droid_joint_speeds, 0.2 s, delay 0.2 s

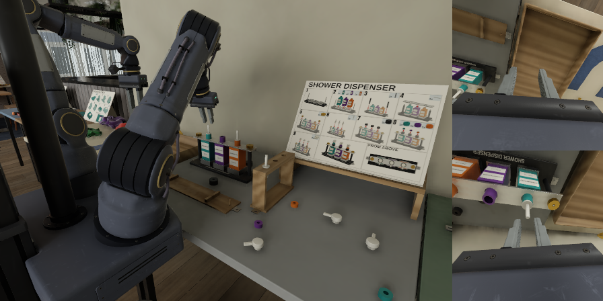R joints -29 53 13 67 -40 59 38, 574 97 209, 33 9 -94, -26 97 0, 22. L joints 20 1 19 104 -21 75 15, 372 299 280, 0 0 -100, -19 98 0, 38. Torso joints 515. Base. Camera -163 -608 444, 72 60 -35, 63 -77 -2

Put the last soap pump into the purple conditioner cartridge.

[0.25, -0.53, 0.05, 0.45, 0.14, 0.09, -0.22, 0.80, 0.00, 0.00, 0.00, 0.00, 0.00, 0.00, 0.00, 0.65, 0.000, 0.000, 0.000, 0.00]
